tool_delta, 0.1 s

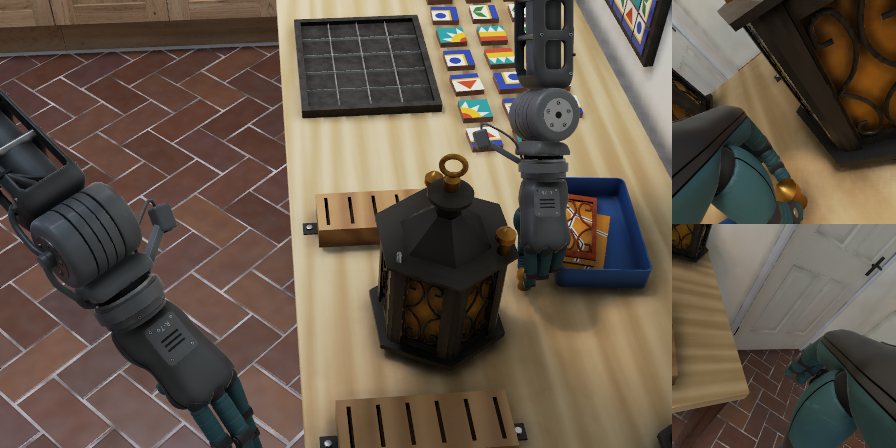R -125 747 511, 1 100 0, 77 -1 -63, 96, tips 15 -12 123, 21 106 124, 4 106 125, -13 107 122. L 269 921 869, 0 100 0, -3 0 100, 9, tips 15 -30 124, 16 -65 125, 6 -44 71, -10 -40 63. Base. Camera 1752, 0 69 72, 100 0 0

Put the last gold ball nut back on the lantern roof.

R500500500 L500500490501500501491t501485495i502514496m500500497r500500498 B500500500
